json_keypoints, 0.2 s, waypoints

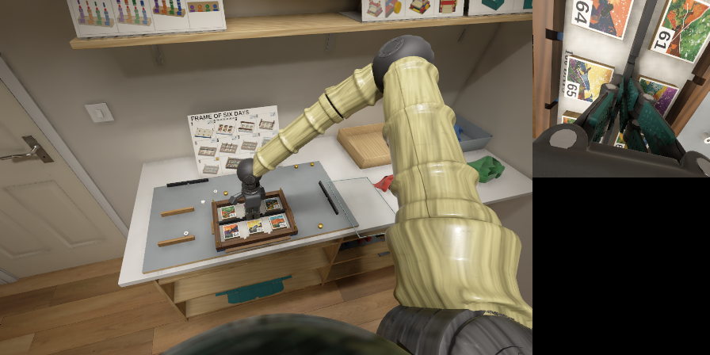R 659 -212 905, 0 0 -100, 98 -18 0, 7. Base. Head -24 44. Camera 125 -34 1651, 66 -29 -70, -41 -91 0
{"arm": {"points": [658.5, -212.1, 1025.4, 645.5, -209.6, 905.3, 672.5, -214.5, 905.5]}, "base": [0.0, 0.0, 0.000], "head": [-0.418, 0.771]}

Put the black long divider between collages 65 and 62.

{"arm": {"points": [658.5, -212.3, 1025.9, 641.6, -209.0, 905.9, 675.7, -215.3, 905.9]}, "base": [0.3, 0.0, 0.000], "head": [-0.416, 0.771]}
